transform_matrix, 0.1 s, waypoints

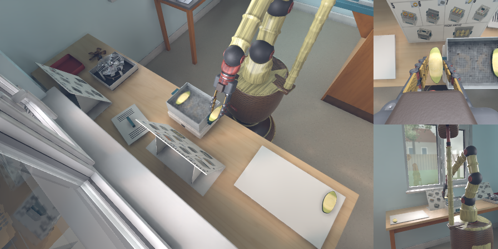R 455 93 946, 40 8 -91, 17 -99 -2, 43. Base. Camera 851 485 1780, -25 -45 -86, -76 64 -11
matrix: 0.899 0.166 0.404 0.455 0.145 -0.986 0.083 0.093 0.412 -0.016 -0.911 0.946; gripper: 0.043
base: 0.000 0.000 0.000

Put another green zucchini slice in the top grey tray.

matrix: 0.886 0.213 0.411 0.471 0.197 -0.977 0.081 0.001 0.419 0.009 -0.908 0.946; gripper: 0.042
base: 0.000 -0.001 0.000
